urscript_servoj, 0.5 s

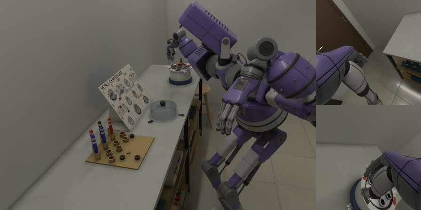R joints -4 50 98 106 31 -111 24, 111 -702 226, 1 -5 -100, 9 -100 5, 27, tips 15 26 125, 24 68 126, 6 68 126, -10 40 66. L joints 137 97 -55 129 90 -108 49, 331 400 341, 0 0 -100, -92 -39 0, 96, tips 15 12 123, 21 -106 124, 4 -106 125, -13 -107 122. Torso joints 368. Base. Camera 718 936 731, -25 -86 -45, -95 31 -7
servoj([-0.0753, 0.8805, 1.7062, 1.8553, 0.5401, -1.9386, 0.4270]) # right
rq_move(183) # right
set_thumb([0.015, 0.026, 0.125]) # right
set_index([0.024, 0.068, 0.126]) # right
set_middle([0.006, 0.068, 0.126]) # right
set_ring([-0.010, 0.040, 0.066]) # right
servoj([2.3876, 1.6951, -0.9610, 2.2494, 1.5764, -1.8917, 0.8600]) # left
rq_move(0) # left
set_thumb([0.015, 0.012, 0.123]) # left
set_index([0.021, -0.106, 0.124]) # left
set_middle([0.004, -0.106, 0.125]) # left
set_ring([-0.013, -0.107, 0.122]) # left
set_torso([0.368])
set_base([0.000, 0.000, 0.0000])

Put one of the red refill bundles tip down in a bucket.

servoj([-0.3821, 0.8916, 1.6761, 2.1210, 0.9311, -1.8552, 0.7271]) # right
set_middle([0.006, 0.068, 0.125]) # right
servoj([2.3881, 1.6955, -0.9603, 2.2487, 1.5775, -1.8918, 0.8596]) # left
